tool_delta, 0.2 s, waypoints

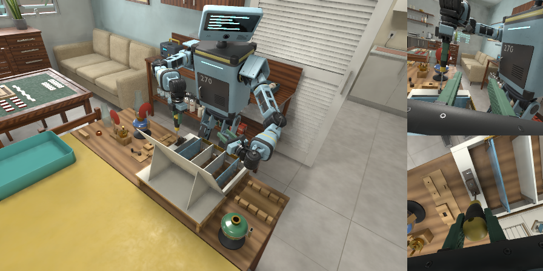R -99 687 1062, -1 100 0, 70 0 -71, 32. L 149 661 925, -57 -8 81, 82 2 58, 46. Base. Camera 942, 4 59 80, 100 -7 0

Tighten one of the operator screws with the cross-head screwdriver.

R500500503500500556468 L500500500 B500500500
